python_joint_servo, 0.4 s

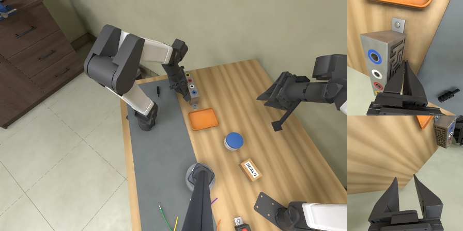R joints 29 1 110 32 70 25, 352 -47 927, 31 57 -76, -28 82 50, 41. L joints -5 -15 145 33 79 45, 279 254 813, 30 -17 -94, -70 63 -34, 4. Camera -108 37 1426, 38 27 -88, 58 -81 0
right.servo_j([0.515, 0.025, 1.923, 0.561, 1.218, 0.437])
right.gripper.move(0.041)
left.servo_j([-0.082, -0.263, 2.537, 0.577, 1.374, 0.794])
left.gripper.move(0.004)

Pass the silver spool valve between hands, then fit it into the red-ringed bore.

left.servo_j([-0.091, -0.273, 2.530, 0.627, 1.378, 0.766])
left.gripper.move(0.002)
